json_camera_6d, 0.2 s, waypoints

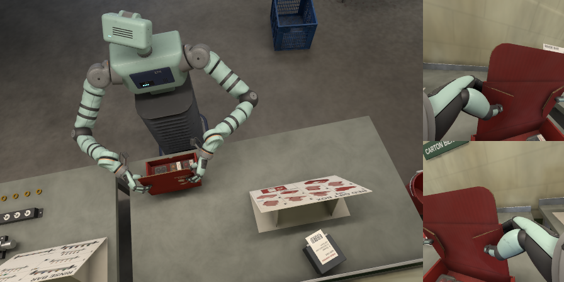R -273 188 1187, 86 14 49, 10 90 -43, 5, tips 13 32 104, 19 49 105, 4 49 104. L -104 156 1189, -74 47 49, -26 -86 43, 5, tips 13 -31 103, 18 -49 105, 3 -50 105. Base. Camera 2096, -9 -43 -90
{"right": {"position": [-0.273, 0.188, 1.187], "rotation": [0.496, -0.417, -0.762, 0.098, 0.899, -0.428], "gripper": 0.005, "thumb": [0.013, 0.032, 0.104], "index": [0.019, 0.049, 0.105], "middle": [0.004, 0.049, 0.104]}, "left": {"position": [-0.104, 0.156, 1.189], "rotation": [-0.626, -0.190, -0.756, -0.259, -0.864, 0.431], "gripper": 0.005, "thumb": [0.013, -0.031, 0.103], "index": [0.018, -0.049, 0.105], "middle": [0.003, -0.050, 0.105]}, "base": [0.000, 0.000, 0.000]}

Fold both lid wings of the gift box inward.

{"right": {"position": [-0.286, 0.189, 1.188], "rotation": [0.497, -0.417, -0.761, 0.096, 0.898, -0.430], "gripper": 0.007, "thumb": [0.013, 0.031, 0.103], "index": [0.019, 0.051, 0.104], "middle": [0.004, 0.051, 0.104]}, "left": {"position": [-0.093, 0.151, 1.190], "rotation": [-0.626, -0.188, -0.757, -0.262, -0.863, 0.431], "gripper": 0.009, "thumb": [0.013, -0.029, 0.102], "index": [0.018, -0.050, 0.104], "middle": [0.004, -0.053, 0.104]}, "base": [0.000, 0.000, 0.000]}
